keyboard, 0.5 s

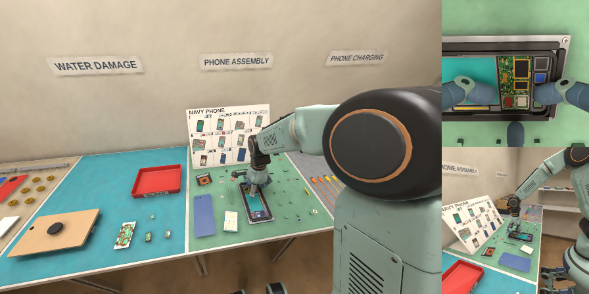R 148 557 383, 5 100 0, 37 -2 93, 41, tips 0 -29 133, 25 14 133, -24 14 132. Base. Camera 576, 0 64 77, 100 0 0

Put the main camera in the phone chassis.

> r6 x3 thumb 0 4 0 index -3 -1 0 middle 2 -2 1
